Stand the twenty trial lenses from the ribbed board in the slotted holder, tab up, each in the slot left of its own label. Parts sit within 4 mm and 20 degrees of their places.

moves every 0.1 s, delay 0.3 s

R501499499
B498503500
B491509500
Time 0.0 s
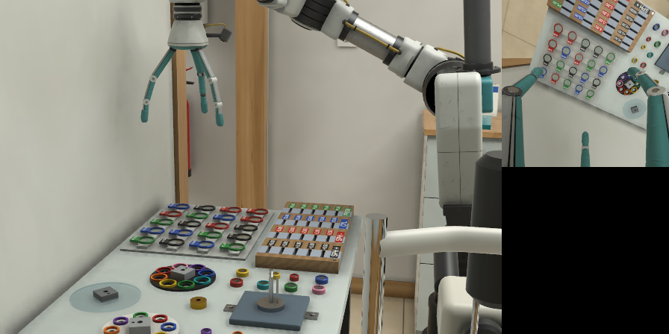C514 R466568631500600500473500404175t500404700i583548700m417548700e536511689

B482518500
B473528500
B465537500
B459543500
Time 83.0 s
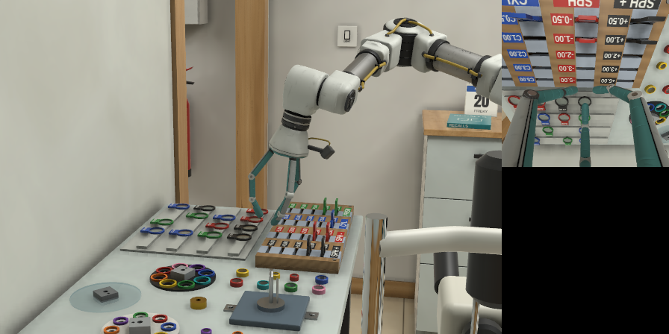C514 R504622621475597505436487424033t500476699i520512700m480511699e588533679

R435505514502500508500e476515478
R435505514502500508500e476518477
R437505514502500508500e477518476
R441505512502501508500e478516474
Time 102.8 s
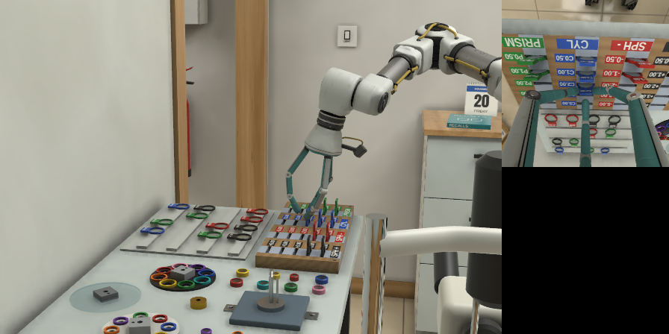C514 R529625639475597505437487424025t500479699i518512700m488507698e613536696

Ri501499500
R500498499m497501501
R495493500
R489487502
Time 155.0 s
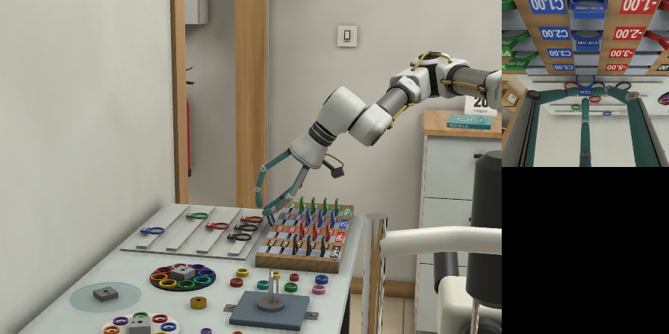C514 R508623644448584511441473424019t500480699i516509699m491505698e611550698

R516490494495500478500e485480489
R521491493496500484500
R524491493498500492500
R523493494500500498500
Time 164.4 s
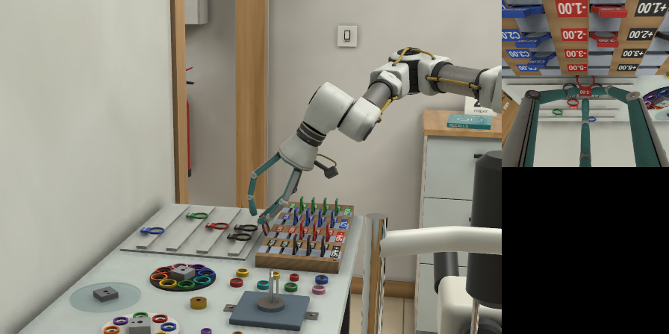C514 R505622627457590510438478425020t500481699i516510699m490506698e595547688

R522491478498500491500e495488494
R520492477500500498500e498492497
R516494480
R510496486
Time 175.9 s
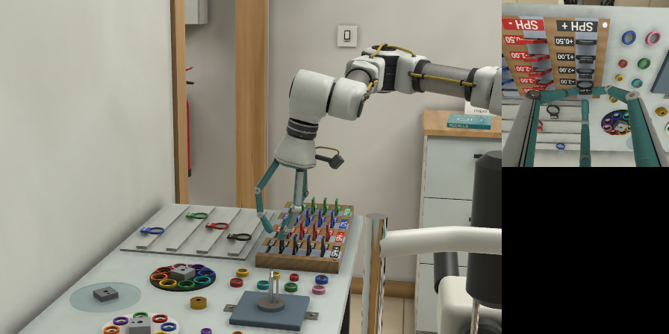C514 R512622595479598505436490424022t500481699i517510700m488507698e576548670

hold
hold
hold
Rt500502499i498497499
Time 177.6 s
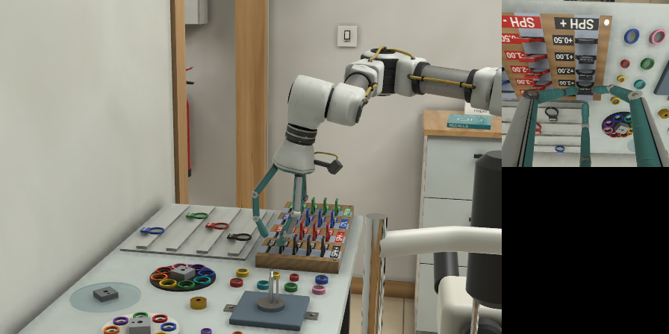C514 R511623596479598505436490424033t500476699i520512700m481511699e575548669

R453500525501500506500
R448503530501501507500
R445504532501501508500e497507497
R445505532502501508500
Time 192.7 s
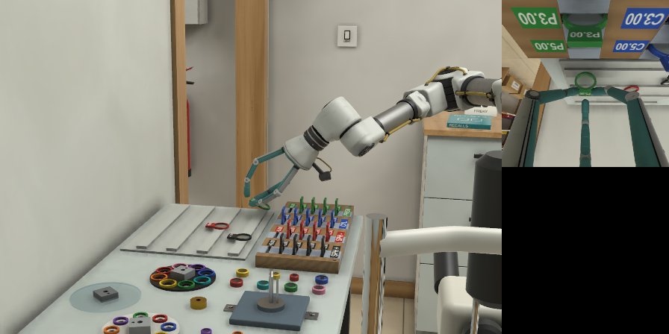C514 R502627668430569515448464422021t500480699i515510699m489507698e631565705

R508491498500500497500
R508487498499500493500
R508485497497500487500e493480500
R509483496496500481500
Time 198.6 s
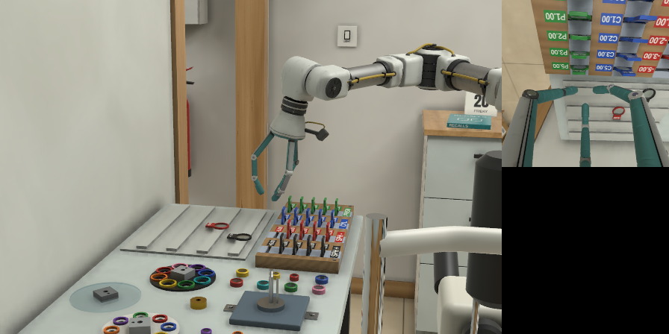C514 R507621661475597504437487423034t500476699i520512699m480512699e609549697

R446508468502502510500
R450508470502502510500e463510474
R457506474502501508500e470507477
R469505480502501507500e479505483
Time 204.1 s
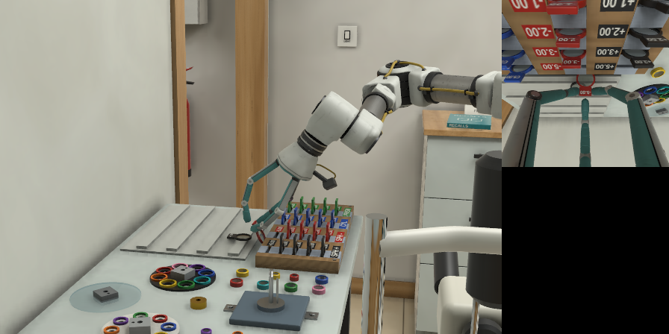C514 R501623617450586511439475424020t500481699i516510700m489506698e588554683

R517490501497499485500
R512490508499500496500
R508493512501500504500
R505493512501500506500
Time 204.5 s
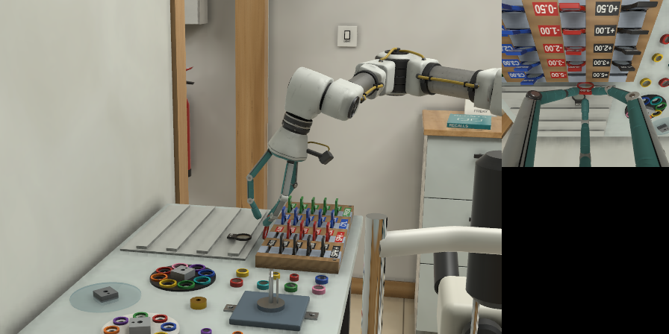C514 R508620615476597505435488425020t500481699i516510700m489506698e586548681

R503496507501500505500
hold
hold
hold
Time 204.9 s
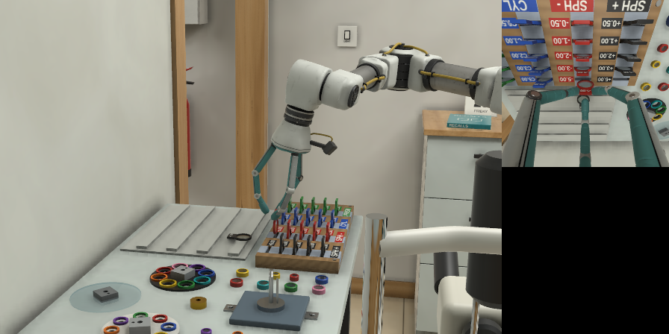C514 R510618619474596505435487425020t500481699i516510700m489506698e590548684

hold
R501499499500499499500
R501501499500498497500
R500503499500497496500
R500505499
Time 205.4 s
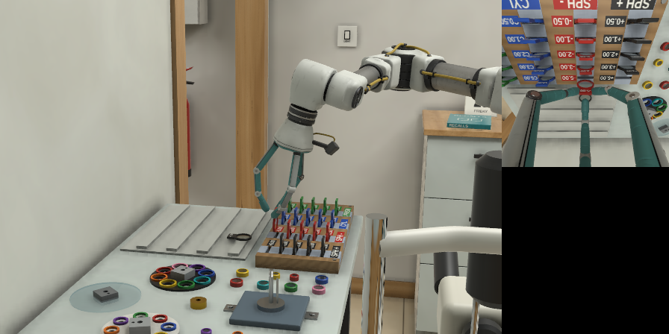C514 R510618619473596506435486425020t500481699i516510700m489506698e590548685

R501506499
R501506499
R501506499
R501506499
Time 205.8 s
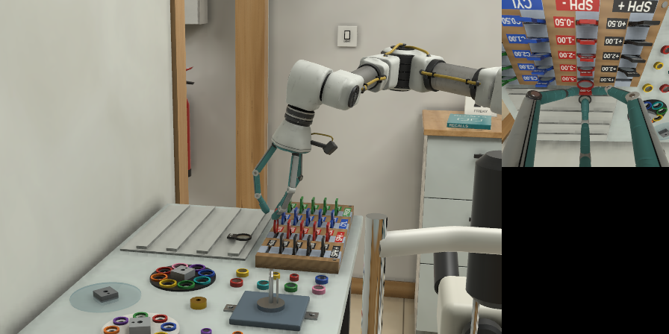C514 R510619619476597505437488424020t500481699i516510700m489506698e589548684

R501507498
R501507498
R501507498
R500506499
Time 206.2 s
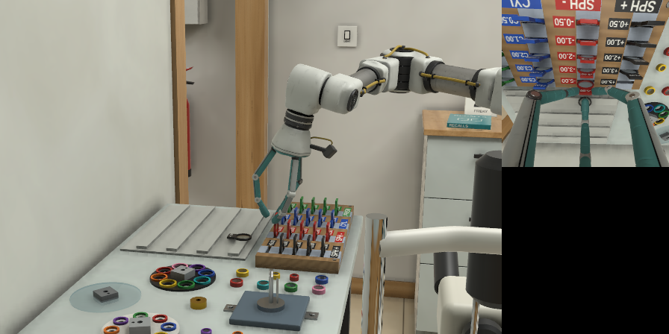C514 R511621619476597505437488423020t500481699i516510700m489506698e589550684

R500504499
hold
R501500499
hold
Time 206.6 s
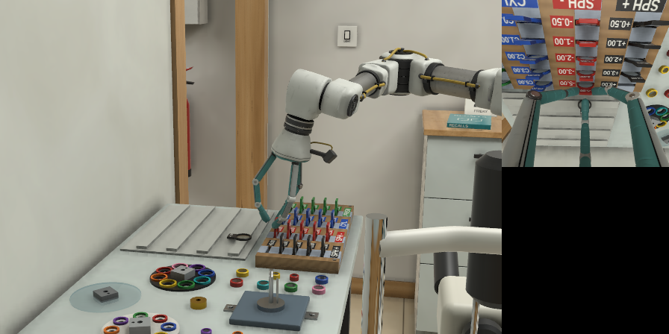C514 R511624619476597505437488423020t500481699i516510700m489506698e589551684

hold
hold
hold
R501500499
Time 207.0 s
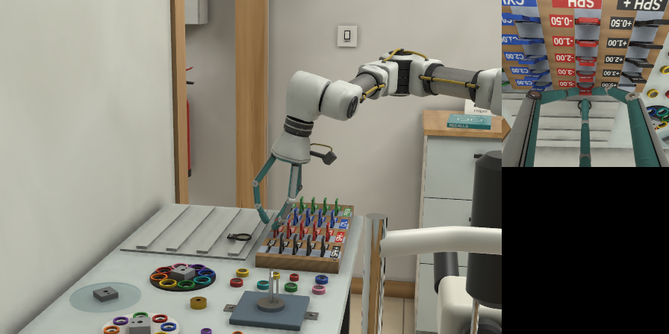C514 R511624619476597505437488423020t500481699i516510700m489506698e589551684

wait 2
Rt500502499i498496499
Rt500501500i500499500
Rt500499500i501500500m499501500
Rt500498500i502501500m498501500
Rt500497500i502501500m497501500
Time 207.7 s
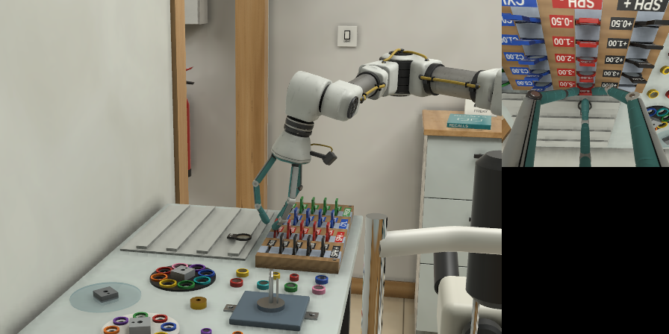C514 R511624619476597505437488423021t500481699i516510700m489506698e589551684

Rt500497500i502501500m497502500
Ri503501500m494504500
Ri502500500m494504501
hold
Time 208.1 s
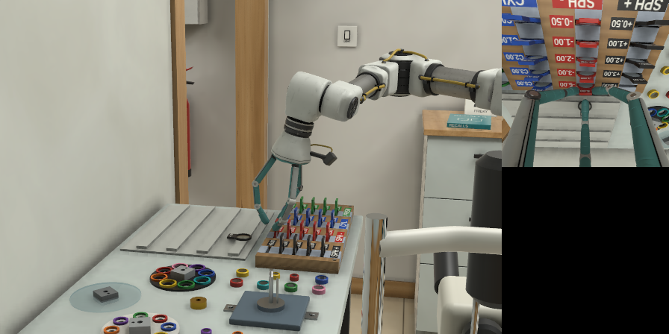C514 R511625619476597505437488423026t500478699i518512700m487507698e589551684

hold
R498497499
R494492500m499501500
R488488501
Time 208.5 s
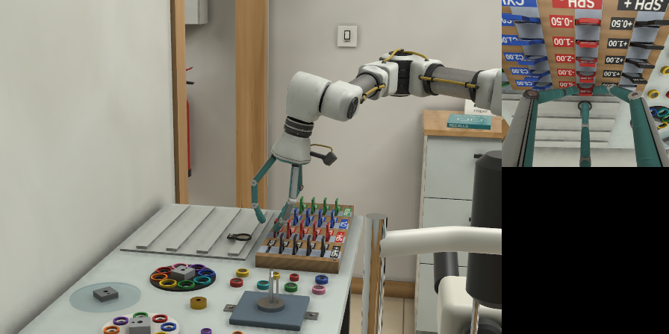C514 R511625619476597505437488423033t500477699i520512700m481511699e589551684

R482486503500500502500
R475491504501500505500e496495496
R468500506501501509500e495504496
R464508507502502512500e496508497
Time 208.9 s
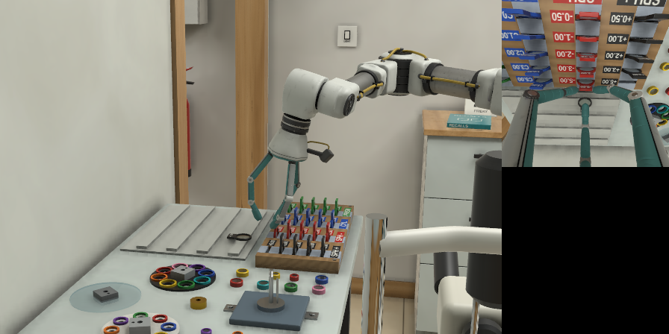C514 R507622620476597505437488423034t500477699i520512700m480512699e588550683

R463514507502502513500
R467513507503502512500
R475510505502502510500
R484506502502501507500
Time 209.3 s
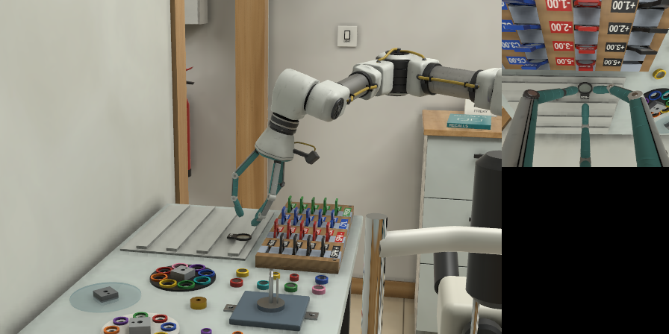C514 R496623622466594507437482424034t500477699i520512700m480512699e586551682

hold
R497501499
R499499499500500501500
R500499499
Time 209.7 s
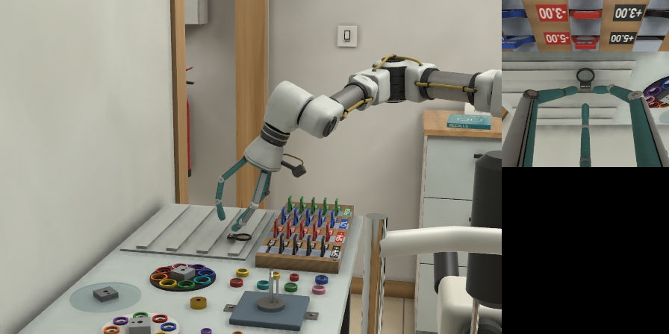C514 R488626624458590509438478425034t500477699i520512700m480512699e585555681

hold
R501500499
R499506499
R497514500
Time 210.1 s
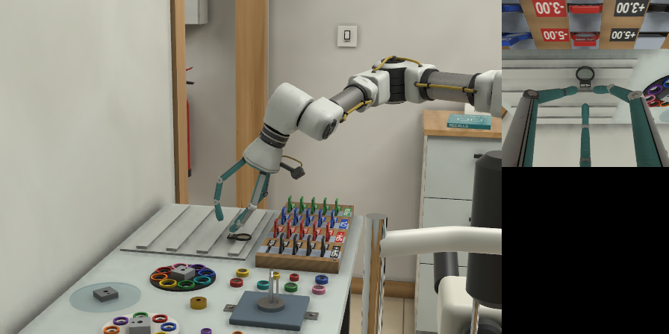C514 R488626624457590509438478425034t500477699i520512700m480512699e585555681

R497519500
R498518500
R499512499
hold
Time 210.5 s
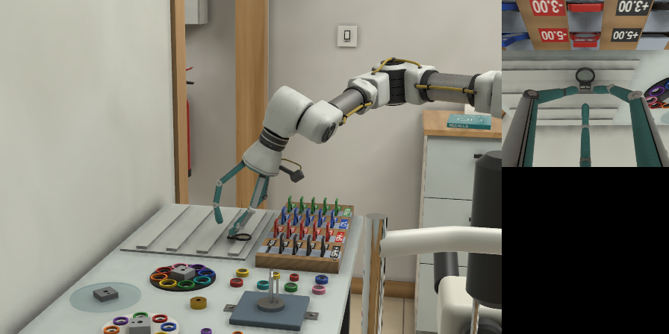C514 R487630624457590509438478425034t500477699i520512700m480512699e585557680

R500501499
Rt500502500i498498499m501499500
Rt500505500i495497500m503498500
hold
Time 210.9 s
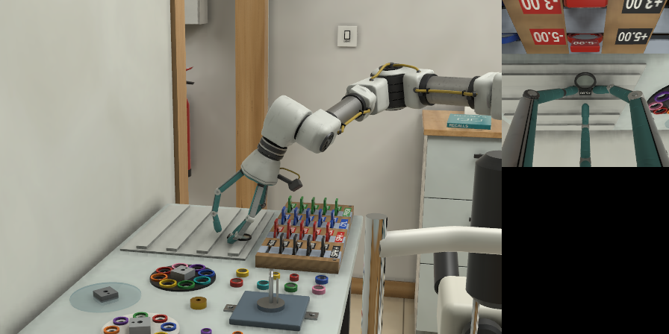C514 R487633624457590509438478425034t500477699i520512700m480512699e585559680

Rt500504500m504498500
Rt500501500i498498499m501499500
Rt500504499i495495498m504498499
R501498499
R501492498501500503500t500505499i494495498m504498499
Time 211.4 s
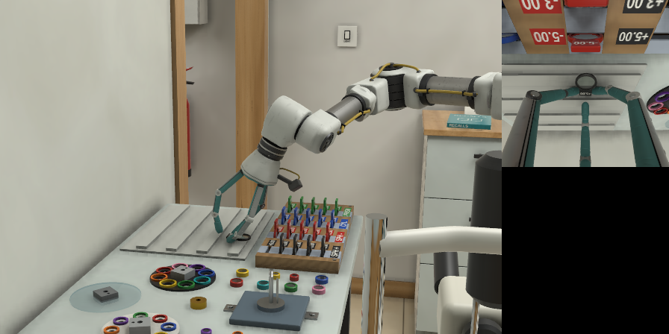C514 R487633625457590509438478425026t500481700i517511700m484509699e585559680

R502485495501500505500
R502481486502500508500
R501481475503500511500
R500485459504500514500i496493498e488504489
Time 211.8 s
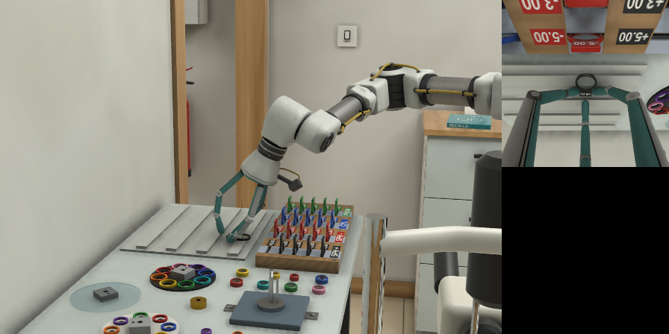C514 R487632624456589509438477425022t500482699i515511700m487507698e585559681

R499490447504500517500e481509481
R501494446504500518500
R503498451504500517500
R511504464503500514500
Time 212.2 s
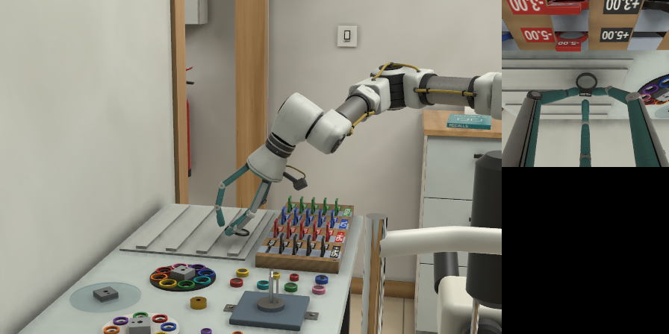C514 R486627617446583512441472424021t500482700i515511700m488507698e582559678

R517510476502500511500
R519513486501500508500
R517512492
R513506495
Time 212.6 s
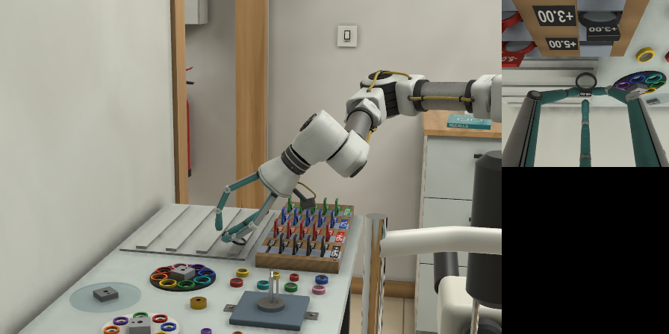C514 R487626602432572515447465423021t500482700i516511700m488507698e577565672

R510498497
R509492498500500497500
R508488498499500494500e501485503
R508485497498500487500
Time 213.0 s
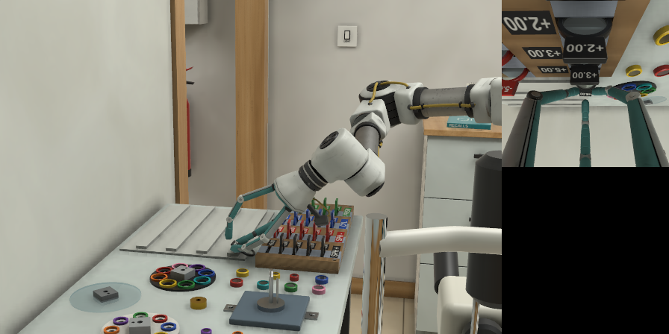C514 R491629600428568515449463423021t500482700i516511700m488507698e578569672

R509483497496500481500
R510483496495500477500
R510483496494500475500
R512484496494500474500
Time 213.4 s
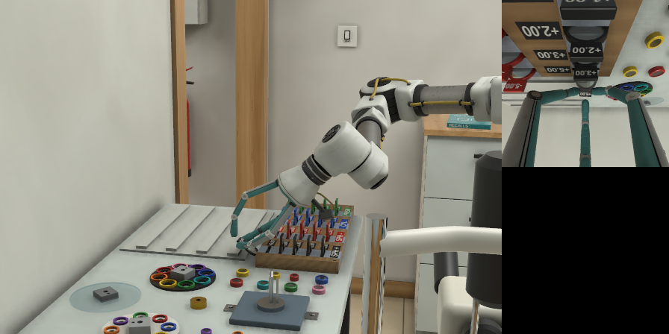C514 R494626600434573515446466423021t500482700i516511700m488507698e578563672

R513486495494500474500
R517487495494500474500
R519489494494499475500e494485492
R516488495497499486500e498488497
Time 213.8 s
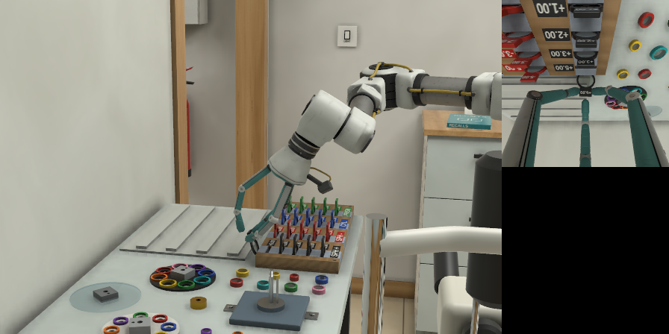C514 R499622599456589510438478425021t500482700i516511700m488507698e576555670

R510489496500500498500e502491502
R505491498501500505500
hold
hold
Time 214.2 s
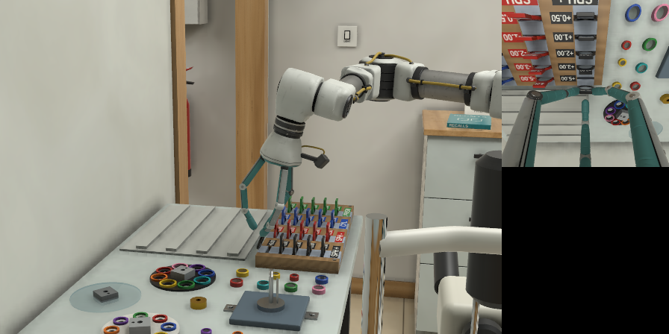C514 R505620597478597504435488425021t500482700i516511700m488507698e575551669

hold
hold
hold
R501499498501500500500
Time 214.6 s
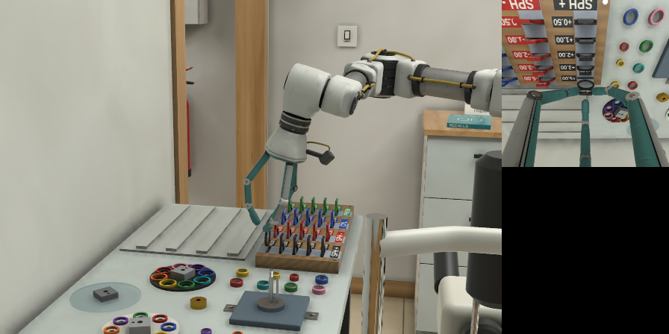C514 R506618597473596505435486425021t500482700i516511700m488507698e576550670

R501501498501498498500
R501502498501497497500
R501504499
R501505499501499499500
R501506499
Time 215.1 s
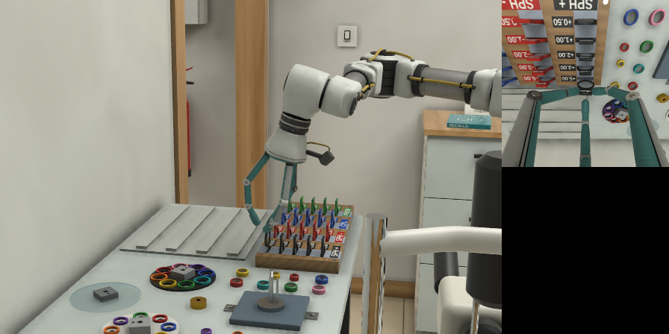C514 R506618597474596506436487424021t500482700i516511700m488507698e575550669

R501507499
R501507499
R501507499
R500506499
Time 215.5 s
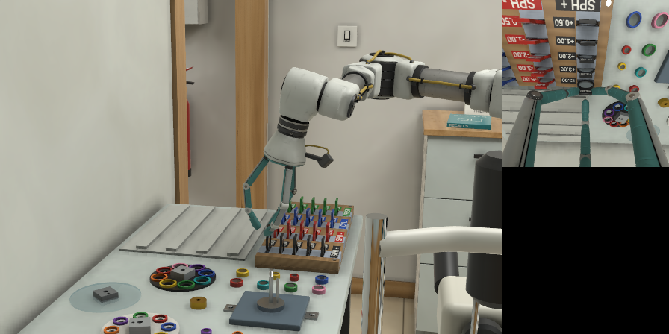C514 R506621597475597506437489424021t500482700i516511700m488507698e575551669

R500506498
R500506498
R501505498
hold
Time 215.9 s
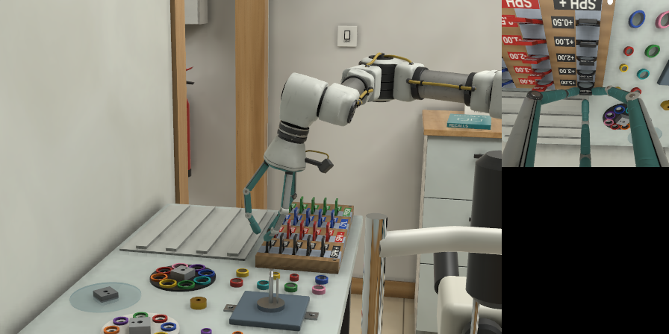C514 R506623597475597506437489424021t500482700i516511700m488507698e575553669

hold
hold
Rt500503499i498496499
Rt500501500i500499500
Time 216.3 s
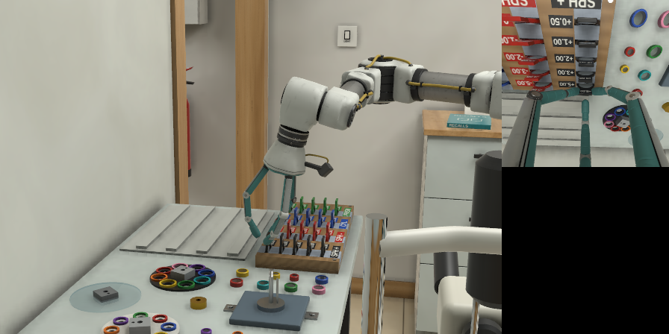C514 R506624597475597506437488424021t500482700i516511700m488507698e575553669

Rt500499500i501500500m499500500
Rt500498500i501501500m498501500
Rt500498500i502501500m497502500
Rt500497500i502501500m497502500
Rt500497500i503501500m496502500
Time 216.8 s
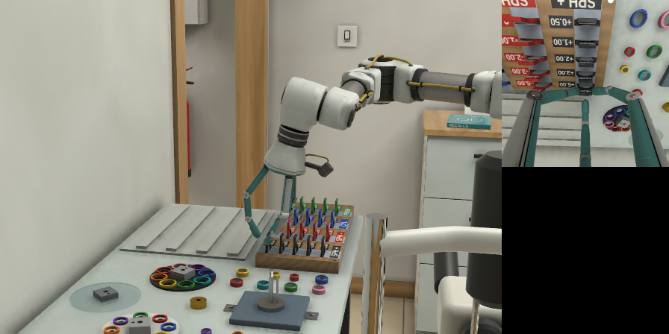C514 R506624597475597506437489424023t500481700i517511700m488507698e575553669

Ri502500500m496502501
Rm496502501
hold
R499497500
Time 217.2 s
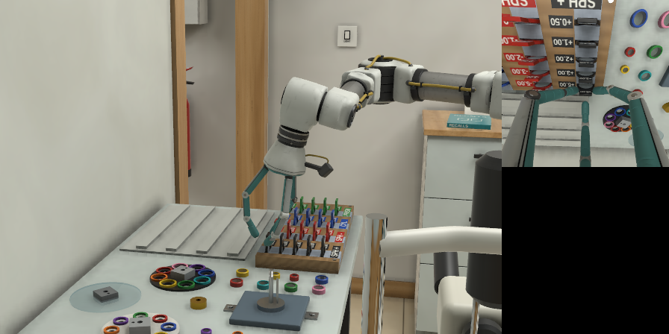C514 R506625597475597506437489424031t500477700i519513700m483510698e575554669

R494492501
R490486503
R489480505
R493474510500500499500t500496500i504501500m496503501
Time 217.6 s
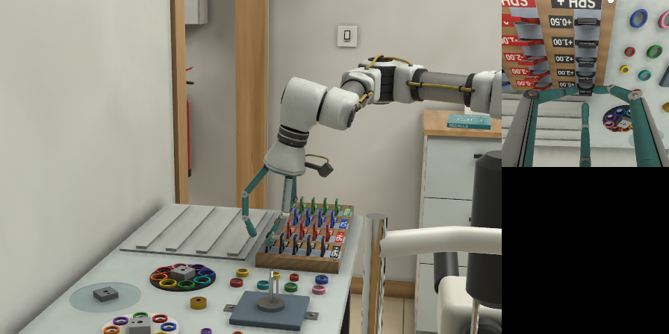C514 R506624597475597506437489424033t500477700i520512700m480511699e575553669

R503468518499500498500t500490500i509504500m491505501
R512462526499500497500t500486500i513507500m487508501
R520457532499500496500t500484500i514508500m485508500e523479524
R523453534499500495500t500484500i515509500m485509500e526477525
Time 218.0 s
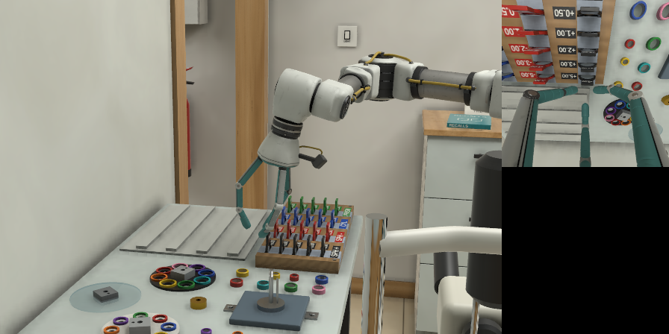C514 R503618599476597506437489424039t500474700i522513700m478513700e575550669

R524452535499500495500t500488500i511507500m489507500e527477524
R523453534498500495500e528479523
R522457532499500495500
R519463527499500495500
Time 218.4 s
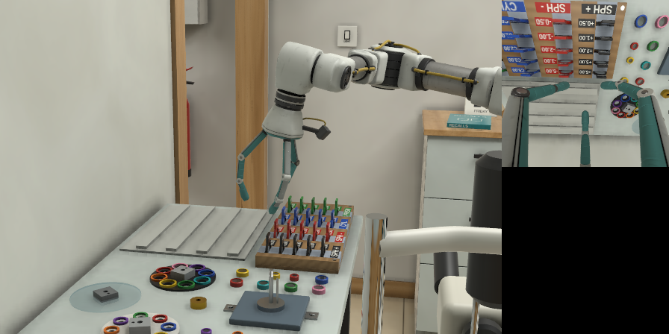C514 R508605609480598504436490424081t500453700i540523700m460523700e583543677

R514472519
R509481512
R505489506
R503495502500500499500
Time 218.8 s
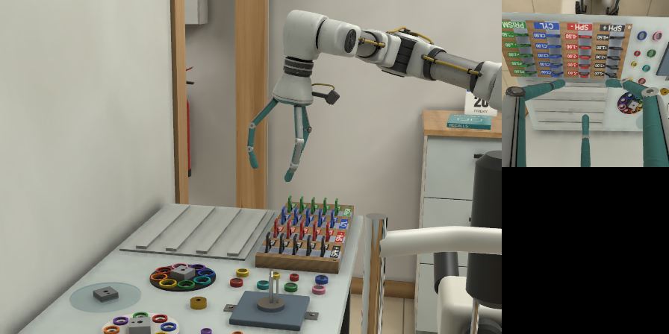C514 R515592620485599503436492424089t500449700i544526700m456526700e590537682

hold
hold
hold
hold
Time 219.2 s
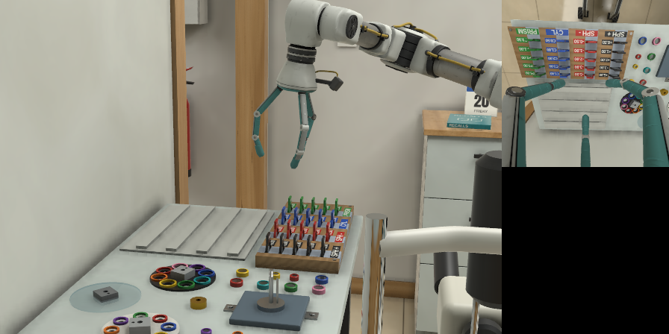C514 R517589622486599502436493424089t500449700i544526700m456526700e591536683

hold
hold
hold
hold
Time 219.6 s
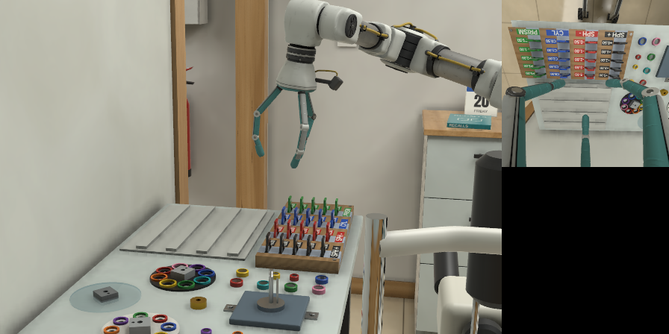C514 R517589622486599502436493424089t500449700i544526700m456526700e591536683

hold
hold
hold
hold
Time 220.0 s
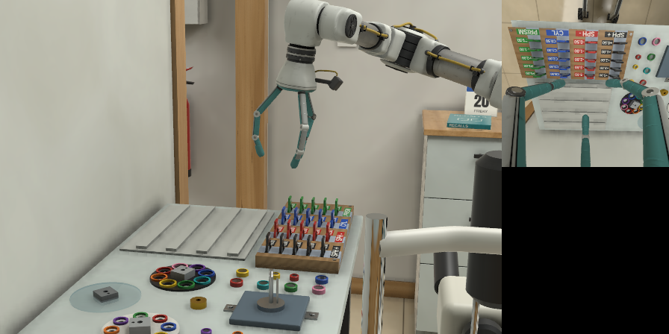C514 R517589622486599502436493424089t500449700i544526700m456526700e591536683

done
